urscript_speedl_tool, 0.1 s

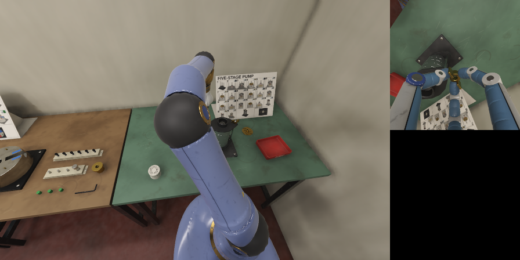R 29 480 503, 0 100 1, -44 -1 90, 14, tips 0 -16 145, 13 7 146, -13 6 145. Base. Head -9 49. Camera 1617, 0 75 66, 100 0 0

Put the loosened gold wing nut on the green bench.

speedl(in_tool([0.103, 0.034, 0.109, 0.00, -0.01, -0.73]), a=5)
rq_move(255)
set_thumb([0.000, 0.000, 0.000])
set_index([0.000, 0.000, 0.000])
set_middle([0.000, 0.000, 0.000])
set_base([0.000, 0.000, 0.00])
set_head([0.00, 0.00])
